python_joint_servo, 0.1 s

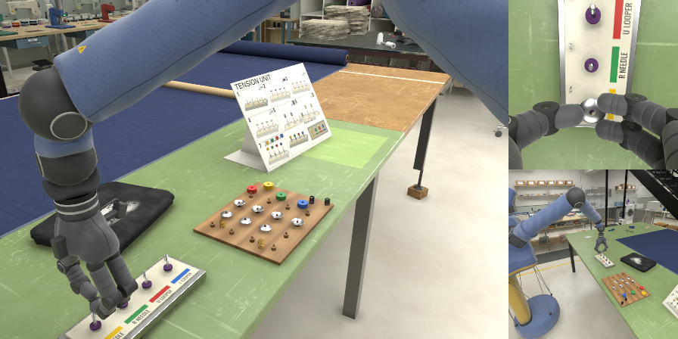R joints -50 142 33 101 -56 24 -23, 784 -389 926, -1 -1 -100, -98 22 0, 12, tips 0 -21 159, 15 13 161, -15 13 161. Torso joints 616. Base. Camera 358 16 1422, 31 -85 -43, -94 -35 0
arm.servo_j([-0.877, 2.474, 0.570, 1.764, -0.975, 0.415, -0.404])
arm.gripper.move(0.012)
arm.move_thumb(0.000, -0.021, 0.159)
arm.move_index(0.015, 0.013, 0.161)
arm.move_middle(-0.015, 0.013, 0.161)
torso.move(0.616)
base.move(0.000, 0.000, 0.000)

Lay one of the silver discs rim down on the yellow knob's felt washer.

arm.servo_j([-0.890, 2.486, 0.577, 1.759, -0.959, 0.415, -0.411])
arm.gripper.move(0.000)
arm.move_thumb(0.000, -0.017, 0.157)
arm.move_index(0.015, 0.010, 0.160)
arm.move_middle(-0.015, 0.009, 0.158)
